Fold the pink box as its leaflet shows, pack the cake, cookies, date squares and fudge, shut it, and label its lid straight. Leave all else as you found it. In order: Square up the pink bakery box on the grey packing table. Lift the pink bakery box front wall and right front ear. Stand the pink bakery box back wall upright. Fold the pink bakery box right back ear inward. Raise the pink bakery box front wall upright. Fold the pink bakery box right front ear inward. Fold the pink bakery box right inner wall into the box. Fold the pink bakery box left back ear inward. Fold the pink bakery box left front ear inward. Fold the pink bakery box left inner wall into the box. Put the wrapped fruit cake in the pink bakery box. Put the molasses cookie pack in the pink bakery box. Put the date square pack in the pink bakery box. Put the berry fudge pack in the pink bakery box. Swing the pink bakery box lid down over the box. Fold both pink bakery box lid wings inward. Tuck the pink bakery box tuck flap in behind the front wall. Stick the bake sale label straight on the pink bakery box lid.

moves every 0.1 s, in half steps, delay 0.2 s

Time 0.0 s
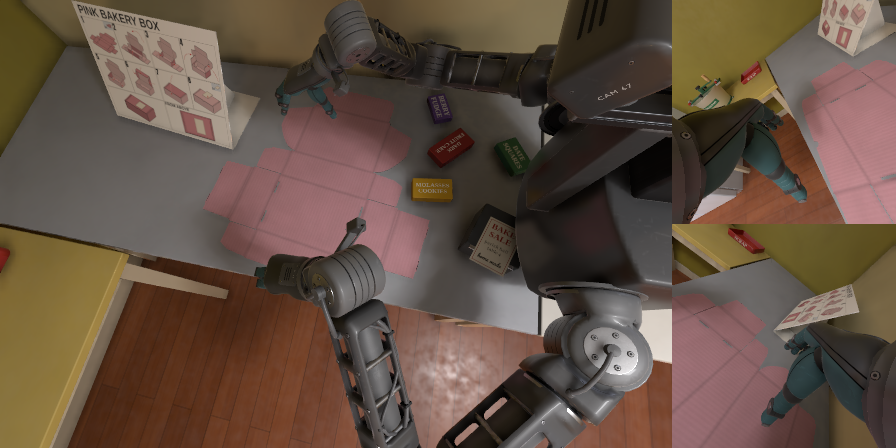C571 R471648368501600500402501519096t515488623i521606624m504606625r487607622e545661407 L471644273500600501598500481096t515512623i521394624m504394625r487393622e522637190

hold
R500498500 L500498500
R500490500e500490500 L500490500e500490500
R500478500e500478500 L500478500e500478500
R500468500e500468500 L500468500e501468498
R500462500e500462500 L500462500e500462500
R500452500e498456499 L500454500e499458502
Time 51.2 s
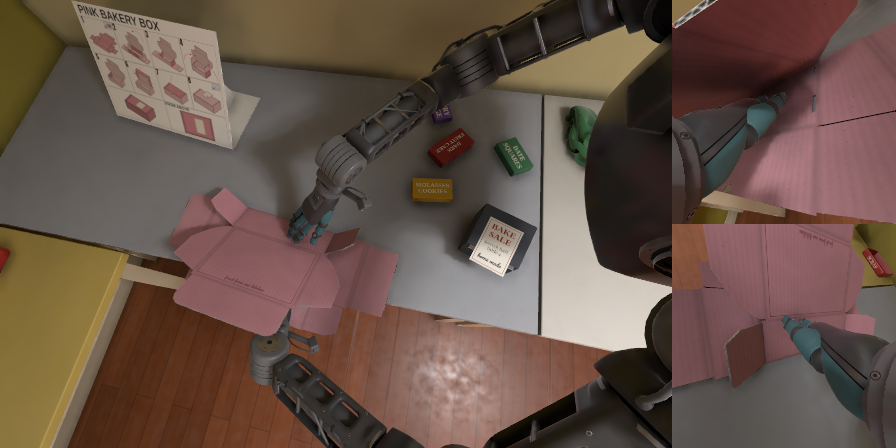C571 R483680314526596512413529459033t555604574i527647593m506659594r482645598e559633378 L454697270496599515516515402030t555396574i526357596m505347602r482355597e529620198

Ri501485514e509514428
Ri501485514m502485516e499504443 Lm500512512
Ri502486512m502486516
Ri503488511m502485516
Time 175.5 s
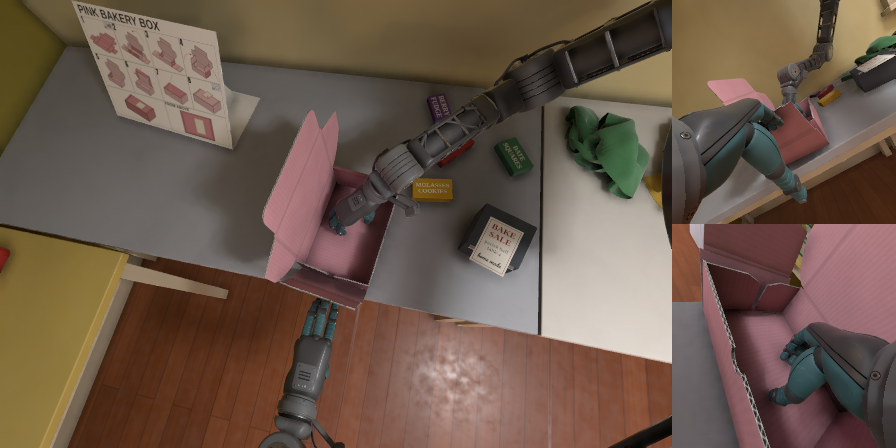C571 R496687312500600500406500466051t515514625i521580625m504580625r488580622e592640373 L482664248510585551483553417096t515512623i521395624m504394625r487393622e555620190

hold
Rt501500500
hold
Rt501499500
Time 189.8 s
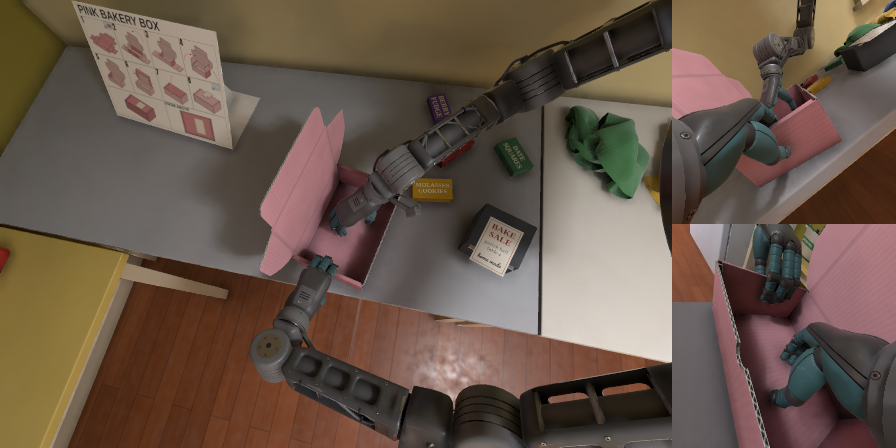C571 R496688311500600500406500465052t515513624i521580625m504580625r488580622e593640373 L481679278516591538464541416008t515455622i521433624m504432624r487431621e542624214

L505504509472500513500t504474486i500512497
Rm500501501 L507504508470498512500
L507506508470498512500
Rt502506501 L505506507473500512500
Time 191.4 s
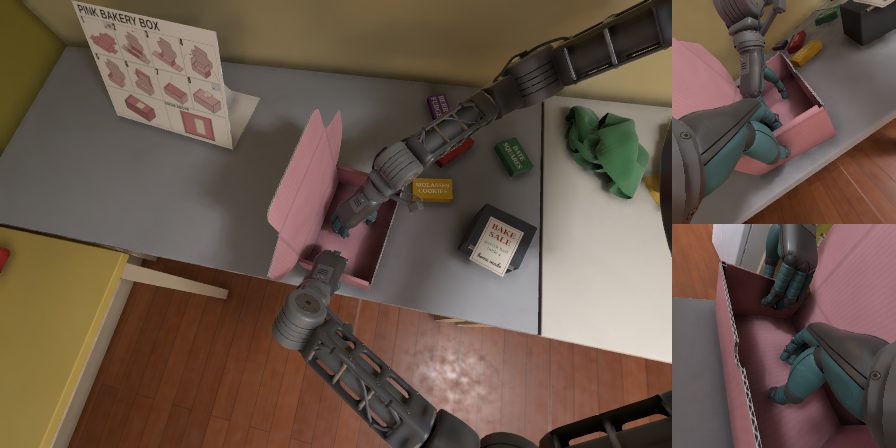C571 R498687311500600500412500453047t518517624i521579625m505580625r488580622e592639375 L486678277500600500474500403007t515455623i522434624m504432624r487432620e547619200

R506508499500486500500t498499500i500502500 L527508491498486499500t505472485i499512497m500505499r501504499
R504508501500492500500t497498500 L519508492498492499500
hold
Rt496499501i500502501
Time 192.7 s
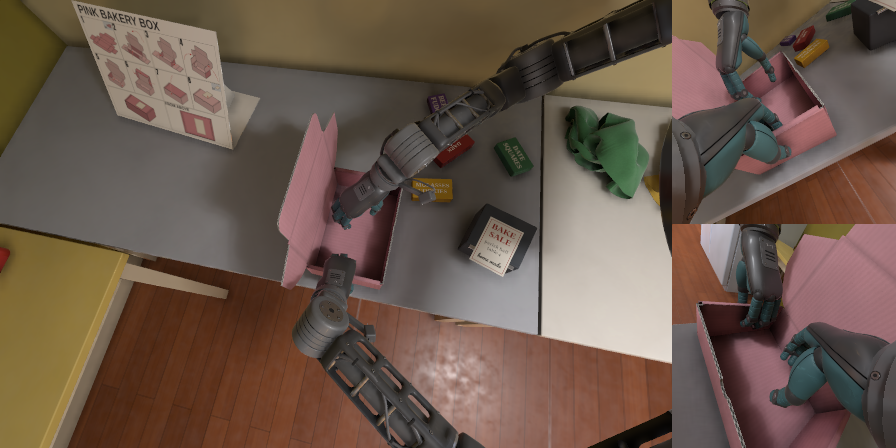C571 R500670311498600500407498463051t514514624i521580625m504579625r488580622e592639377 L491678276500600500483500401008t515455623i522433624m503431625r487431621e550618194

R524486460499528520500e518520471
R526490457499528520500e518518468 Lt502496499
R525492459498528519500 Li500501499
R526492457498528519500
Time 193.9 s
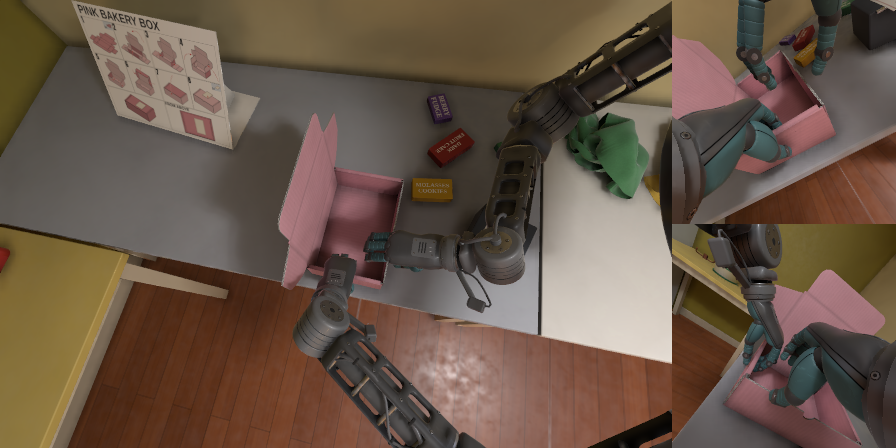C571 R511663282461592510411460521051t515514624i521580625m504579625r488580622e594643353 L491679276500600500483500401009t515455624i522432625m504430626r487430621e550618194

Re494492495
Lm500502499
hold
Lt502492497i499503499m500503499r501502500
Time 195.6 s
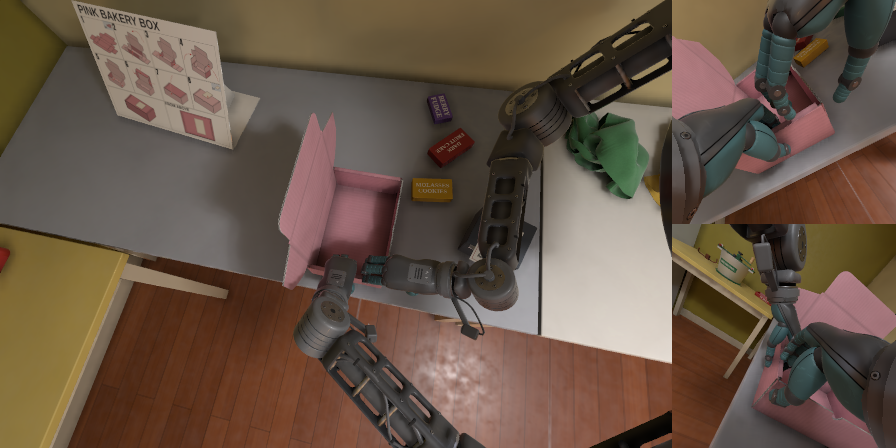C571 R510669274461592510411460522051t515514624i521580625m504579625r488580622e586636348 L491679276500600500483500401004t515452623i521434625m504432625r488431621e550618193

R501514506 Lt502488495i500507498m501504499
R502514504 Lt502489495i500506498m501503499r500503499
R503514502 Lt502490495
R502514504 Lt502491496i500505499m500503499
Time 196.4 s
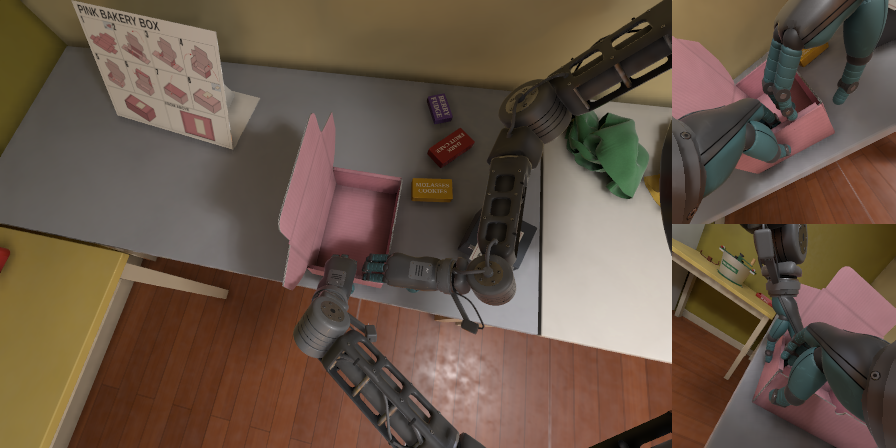C571 R511672275459591509411458520052t515514624i521582625m504579625r488580622e587637351 L491679275500600500484500401006t516453623i522433625m504432625r487431621e550618193

Lt501493497
R499518504i501496500
R499524504i500495500 Lr500502500
R501530506
R501534508
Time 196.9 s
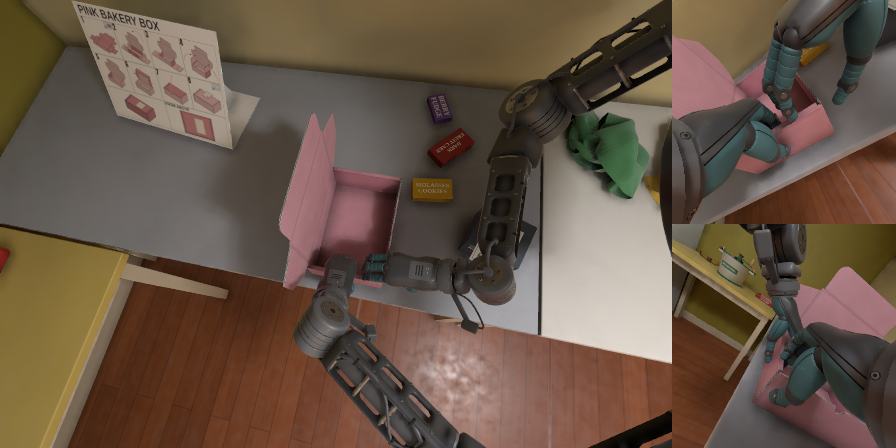C571 R510672275458591509412458520051t515514624i521581625m504579625r488580622e587637351 L491679276500600500484500401006t516453623i522433625m504432625r487431621e550618194

R500538510i501494501
R500542510i501492501
Ri502491501
Ri502489501 Lt501493498r500503499
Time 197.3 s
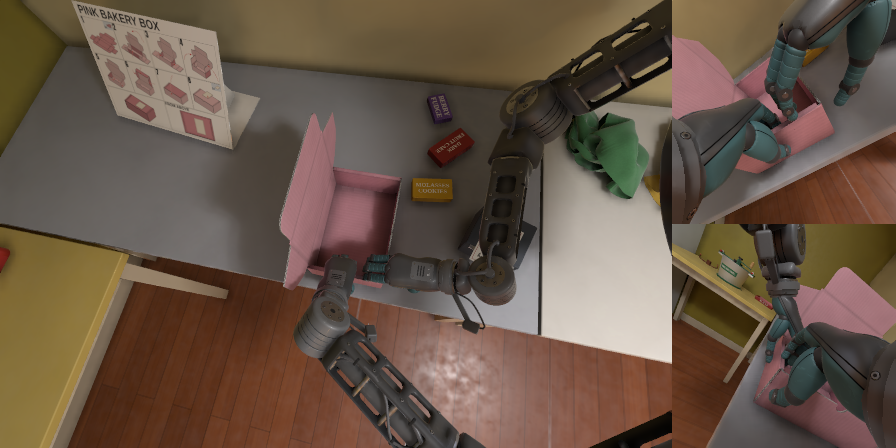C571 R511673275456590508413456520053t515514624i520584625m504579625r488580622e588638351 L491679275500600500484500401006t516453623i522433625m504431625r487431621e550618194

R494530513i501488501
R494522511i501487500
R495514509i500486500
R496508505e493492499
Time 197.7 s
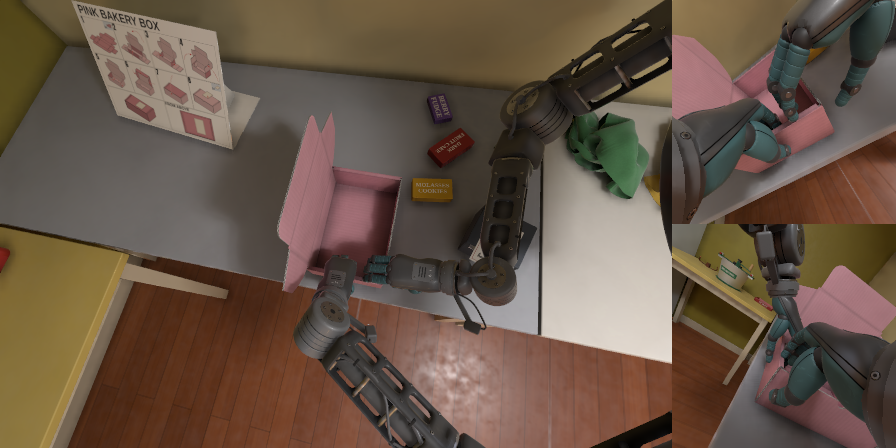C571 R511672275456589508413455520052t515514624i521583626m504579625r488580622e588638351 L491679275500600500484500401006t515453623i522433625m504431625r487431621e550618193

R498508503i500488499
Ri500489499
hold
hold
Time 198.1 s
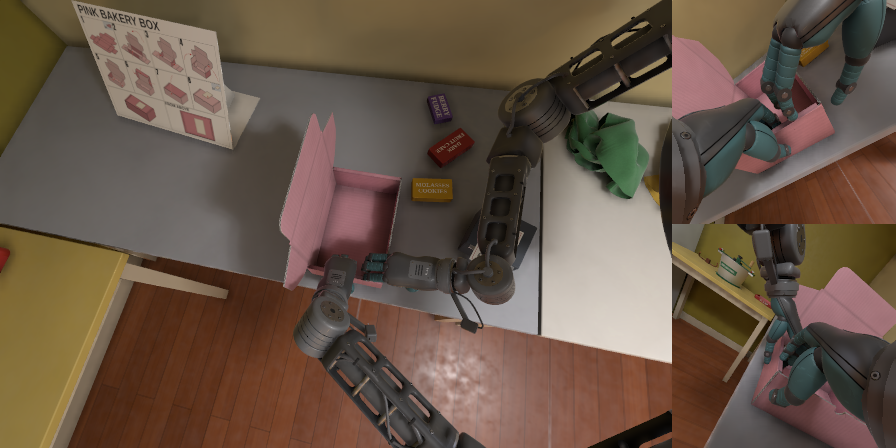C571 R510672275458590509412457520050t515514624i522579626m504579625r488580622e587637351 L491679275500600500484500401006t516453623i522433625m504432625r487431621e550618194

R503480502i500491499 Lt501496499i500502500m500502500r500501500
R504448508e478482515 Lt500499500i500501500m500501500r500501500
R505438527i499501500e468472541 Lt500502500i500498500m500498500r500498500
R509450553i499508500e480482561 Lt500504500i500496500m500495500r500496500
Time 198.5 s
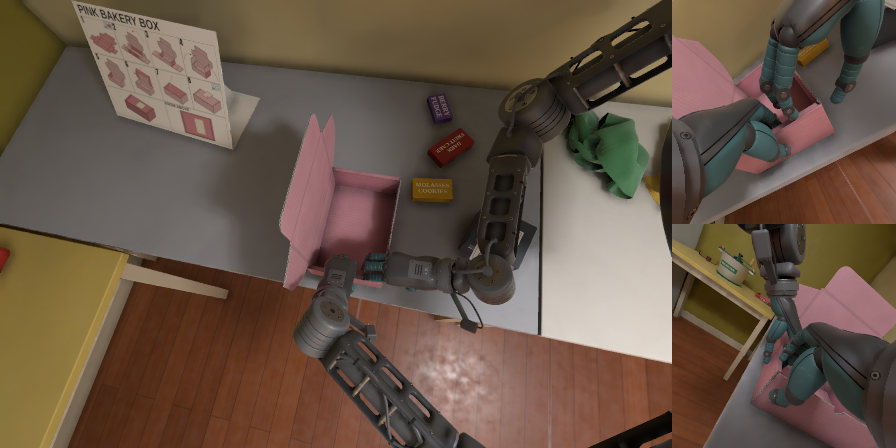C571 R510670276460591509411459520047t515514624i522573625m504579625r488580622e586637351 L491679275500600500484500401006t515453623i522433625m504431625r487431621e550618194

R517470575i499509500e502498575 Lt500519501i500489500m500489500r500493500
R521482586i500506500e514506585 Lt500529500i500482500m500484500r500486501
R519488592500500500500e522504589 Lt500526500i499488500m500490500r500488500
R517490585e524500583 Li499497500m500498500r500495500
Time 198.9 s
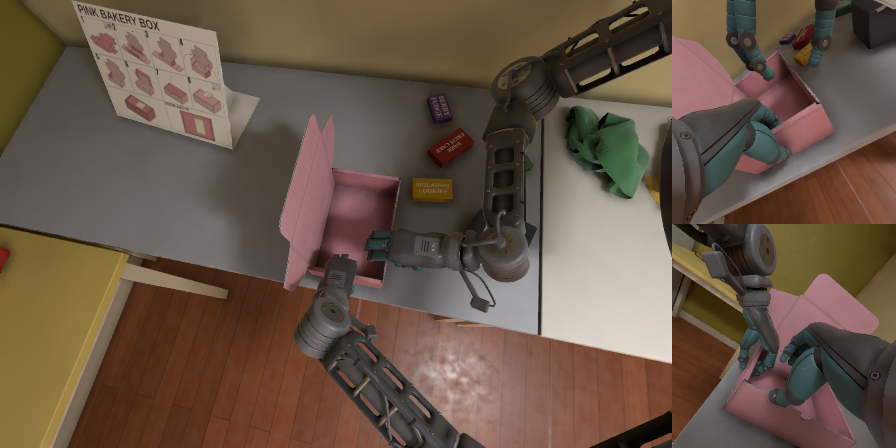C571 R513659286461591509411460520049t515514624i521577625m504579625r488580622e583633363 L491680275500600500484500401017t515459624i522428625m504426625r487427621e550618193

R512494553 Li499505500m500505500r500503500
Li500505500
hold
hold
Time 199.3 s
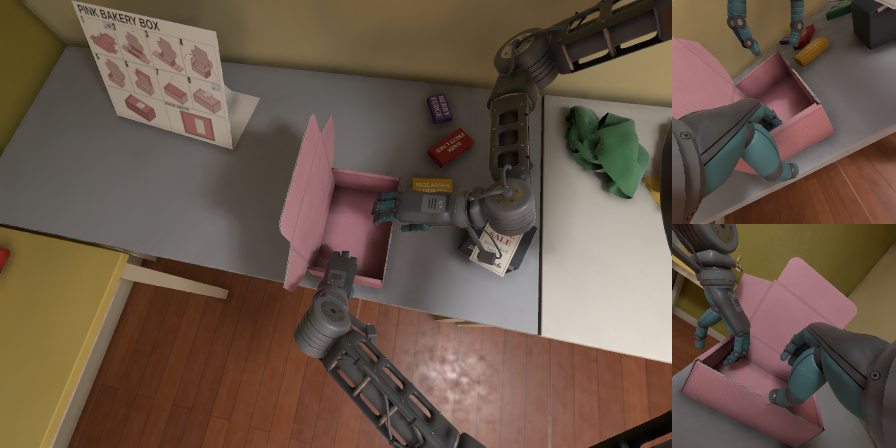C571 R516657303460591509411459520050t515514624i521580625m504579625r488580622e587634380 L491680275500600500484500401050t515484624i521419625m504420625r487419622e550618193

L499498502
R500492500e500490500 L500490500e499490502
R500474500e500474500 L500474500e500474500
R500458500e499460502 L498460499e500460500
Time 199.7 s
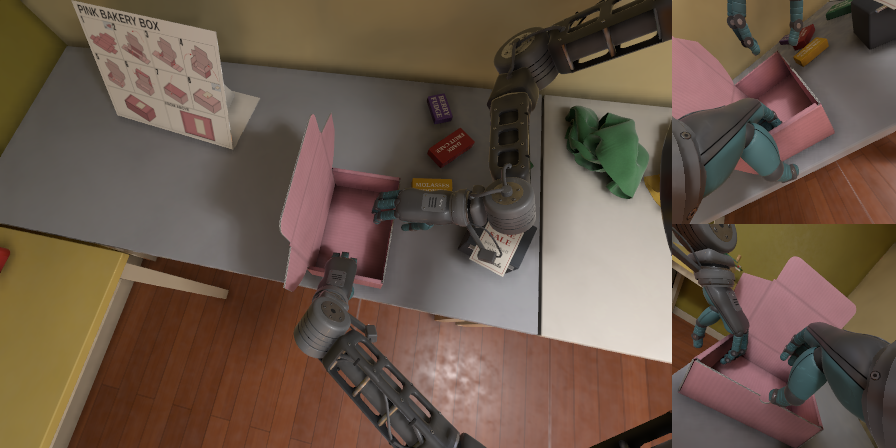C571 R516657303460591509411459520050t515514624i521580625m504579625r488580622e587634379 L491679275500600500484500401049t515485624i521421625m504421625r487421622e550618193

R500452500e497456500 L498452499e498456499
R500452500e498458499 L500450500e498456499
R500456500e500460500 L500456500e500460500
R500464500e502460501 L500464500e500462503
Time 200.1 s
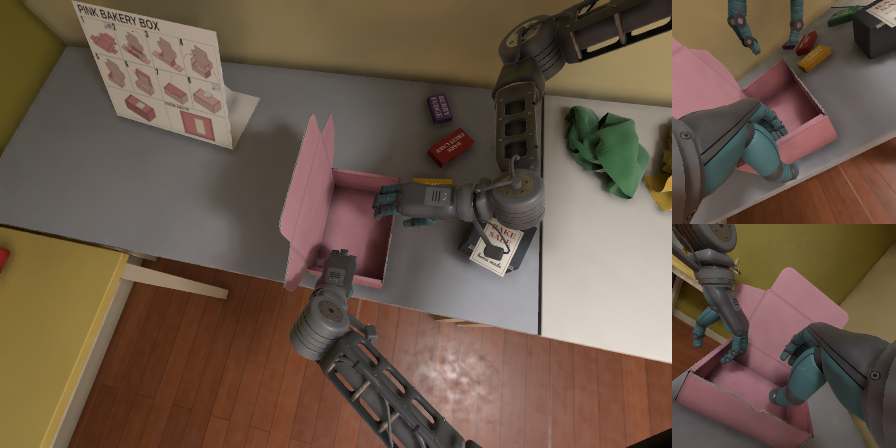C571 R516647303460591509411459520050t515514624i521580625m504579625r488580622e587624379 L491670275500600500484500401049t515485624i521421625m504421625r487421622e550608193

R499478502e504466501 L502478501e500468503
hold
L500502500
hold
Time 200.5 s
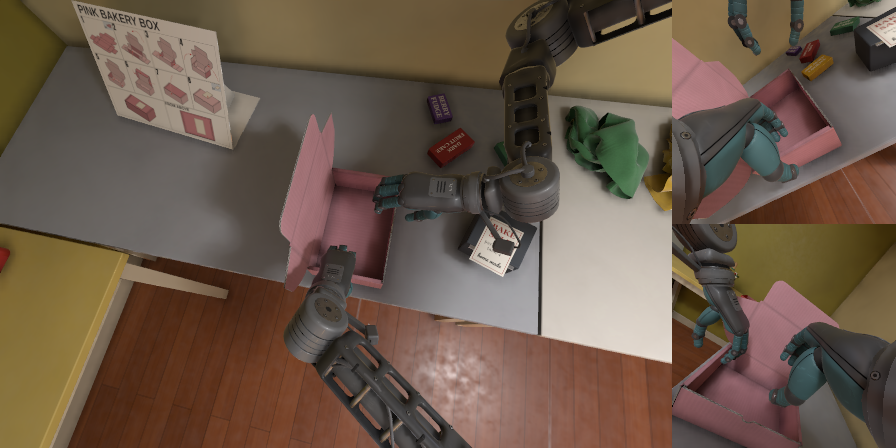C571 R516640303460591509411459520050t515514624i521580625m504579625r488580622e587618379 L491663275500600500484500401049t515485624i521421625m504421625r487421622e550602193

hold
hold
B497499504
B487498517
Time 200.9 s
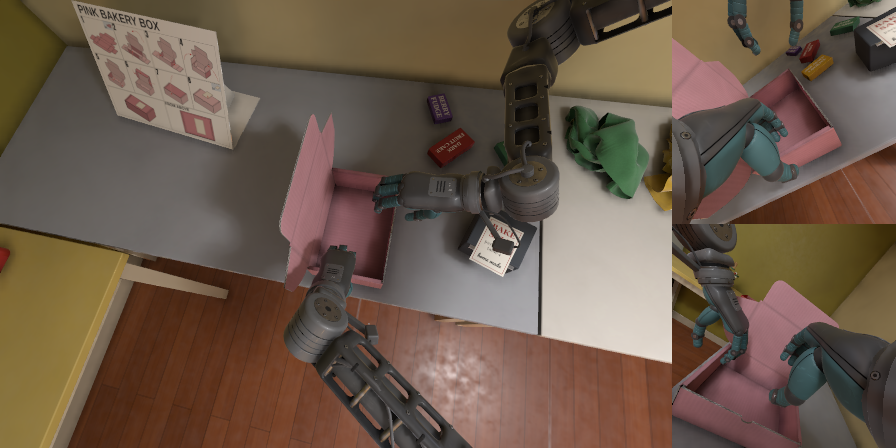C571 R516641303460591509411459520050t515514624i521580625m504579625r488580622e587618380 L491663275500600500484500401049t515485624i521421625m504421625r487421622e550602194

B473498534
B465497543
B468498540
B479500526
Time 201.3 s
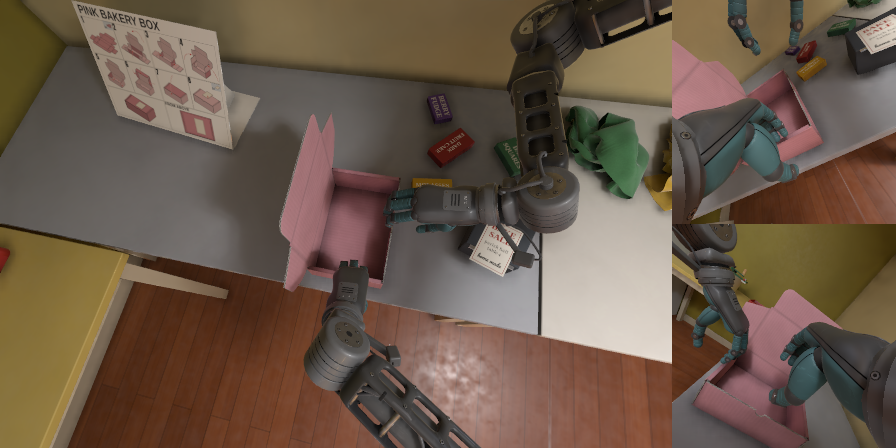C571 R523640293460591506410459514050t515514624i521580625m504579625r488580622e588618376 L500663264500600500491500400049t515485624i521421625m504421625r487421622e561602188

R496498499
hold
hold
hold
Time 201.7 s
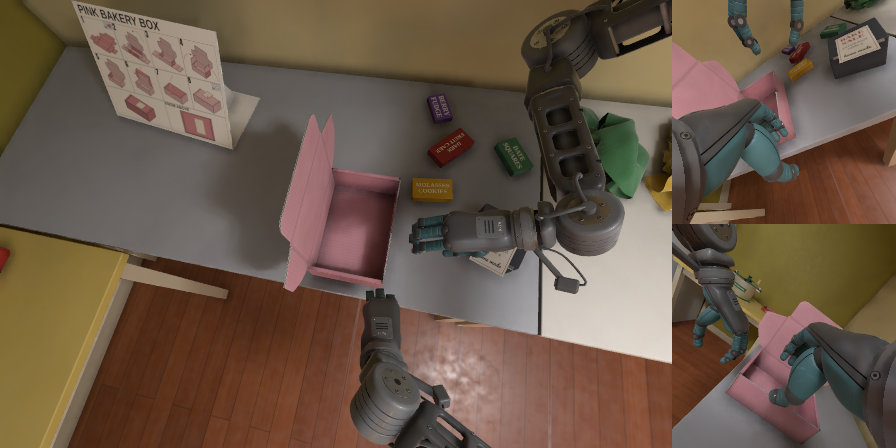C571 R532641284460591504409459508050t515514624i521580625m504579625r488580622e591618370 L510663254500600500497500400049t515485624i521421625m504421625r487421622e580602180

hold
hold
hold
R514510537501512493500t500496500i500505500m500505500r500504500 L500478497503492502500
R526518574501526486500t500485500i500515500m500515500r500515500 L499460492508482503500
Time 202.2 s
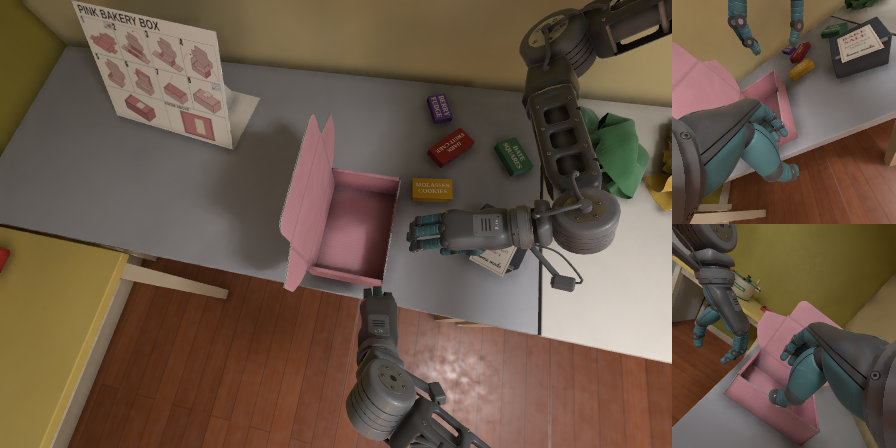C571 R531641285460591504409459508050t515514624i521580625m504579625r488580622e591618370 L510663254500600500497500400049t515485624i521421625m504421625r487421622e579602181

R532524589501530483500e529514538 L501466488510474503500
R530522588500530484500e527510540 L499482489512470504500
R529522589501530483500e530510539 L499490489513470506500
R530524588501530483500e534510537 L500492487512470507500
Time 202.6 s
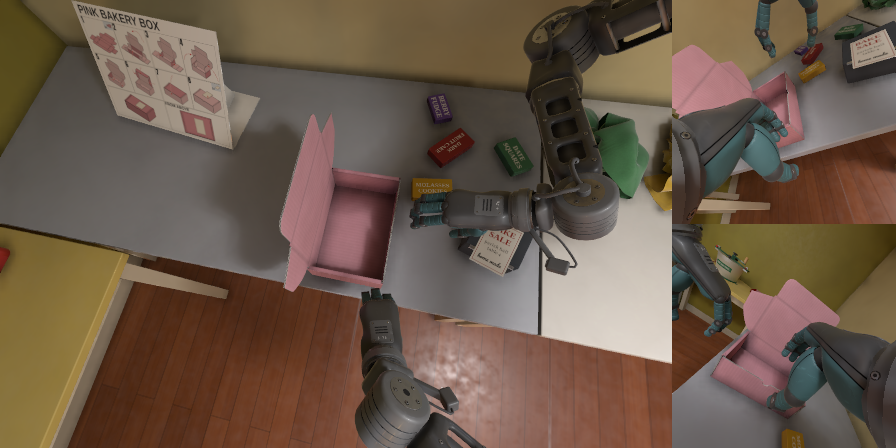C571 R536644297468594509408467522074t515503625i521592626m504591626r488592622e596620375 L510657253498600505509505400049t515485624i521421625m504421625r487421622e583599176

R530524588501530483500e534508537 L500494487512470507500
R530522588501530483500e534506537 L499496489512470507500
R526520579501528486500e530504534 L499496489512474504500
R523516567503524487500e531508525 L500496490510478503500
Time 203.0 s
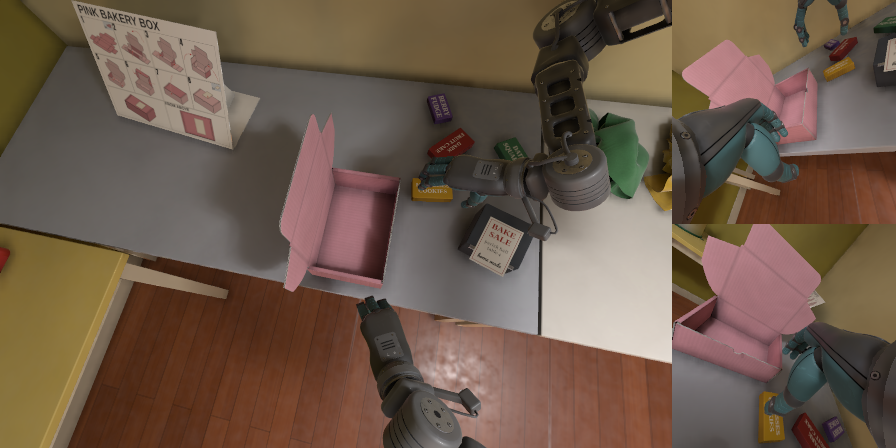C571 R543649317483597515412478542080t515499624i521594625m504594625r488595622e603622384 L509655251491599513531515406049t515485624i521421625m504421625r487421622e590596169

R518514555501518488500e552528503 L499496492508482503500
R509508530501510493500e543526494 L501500496503490502500
Re515512494
R497498500 L499500502
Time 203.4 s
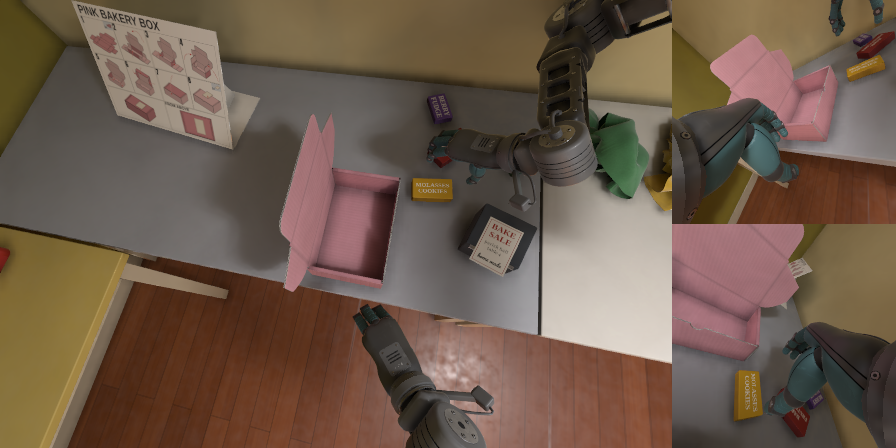C571 R549653332496598517419487557080t515499624i521594625m504594625r488595622e612625390 L509654249485597518546523414049t515485624i521421625m504421625r487421622e595593165

R500500500
hold
L500500500500498500500
R507506523500508497500e542524485 L498498496503490502500
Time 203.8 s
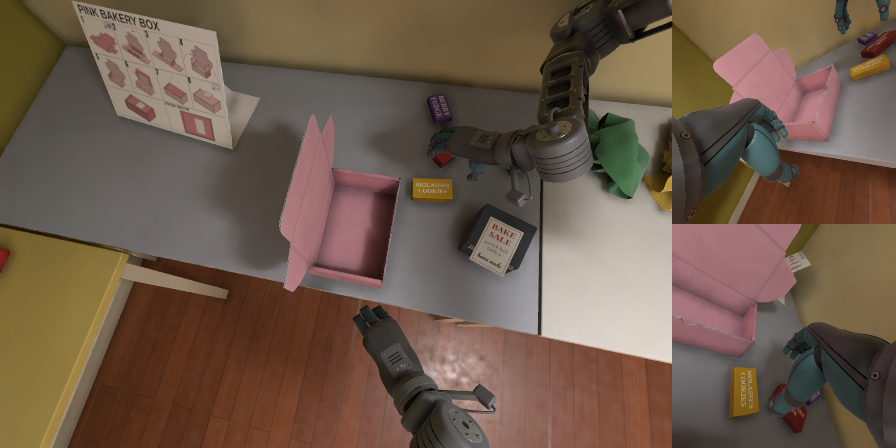C571 R550653334497598517420488558080t515499624i521594625m504594625r488595622e614627389 L509654249485597518547523415049t515485624i521421625m504421625r487421622e595593165

R520514559500520490500e590548467 L499498492508480503500
R530524582500528484500e603550459 L503498487512472504500
R531524590502530484500e592538458 L501496488513470506500
R531524593502530484500e576528458 L499494492512470507500
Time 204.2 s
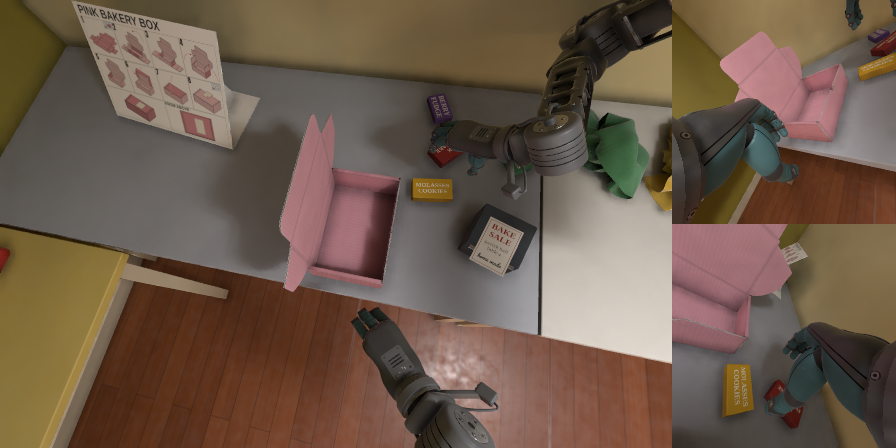C571 R553655342504599517425492566080t515499624i521594625m504594625r488595622e629634383 L508654247481596520556527421049t515485624i521421625m504421625r487421622e598590163

R531524593502530484500e563520458 L499494492512470507500
R522518569503522487500e540512468 L501496493509478505500
R510508529502510494500
R501500506
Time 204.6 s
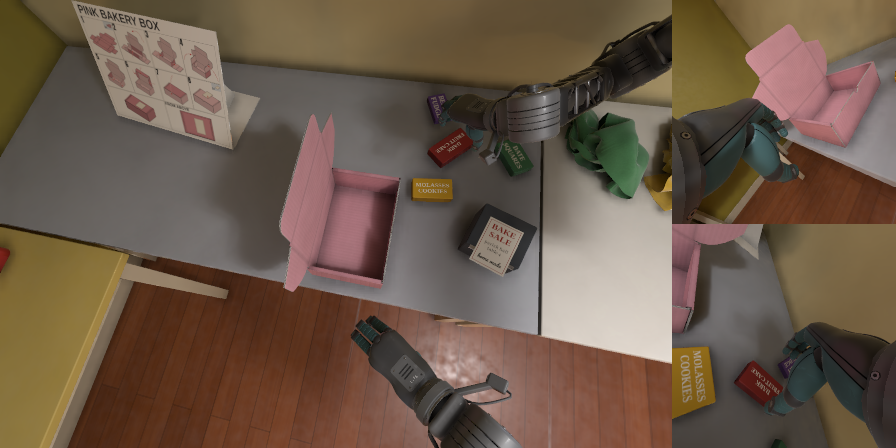C571 R559660359518597515439499579080t515499624i521594625m504594625r488595622e641639377 L508653246473593524568536437049t515485624i521421625m504421625r487421622e602591161

L497500500500500500500
L500502500
R499524502500502500500e513504480
R498562506e529506470
